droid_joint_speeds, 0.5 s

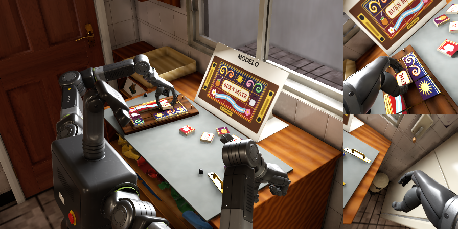R joints 149 83 -99 121 -93 95 -133, 412 -380 1035, 0 0 -100, 98 -20 0, 58, tips 15 10 125, 24 83 125, 7 83 126, -10 40 66, -22 39 60. L joints 129 69 -108 94 100 -67 16, 540 357 934, -14 -10 -99, -97 21 12, 43, tips 15 -18 124, 23 -76 125, 6 -76 125, -10 -43 56, -22 -42 51. Torso joints 164. Base. Camera -189 -882 1811, 44 72 -54, 83 -56 -7

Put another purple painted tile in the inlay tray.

[0.00, 0.00, 0.00, 0.00, 0.00, 0.00, 0.00, 0.39, 0.000, 0.000, 0.000, 0.000, 0.000, 0.000, 0.000, 0.000, 0.000, 0.000, 0.000, 0.000, 0.000, 0.000, 0.000, -0.01, -0.01, 0.00, 0.00, -0.03, 0.01, 0.00, 0.70, 0.000, 0.000, 0.000, 0.000, 0.000, 0.000, 0.000, 0.000, 0.000, 0.000, 0.000, 0.000, 0.000, 0.000, 0.000, 0.000, 0.000, 0.000, 0.000]
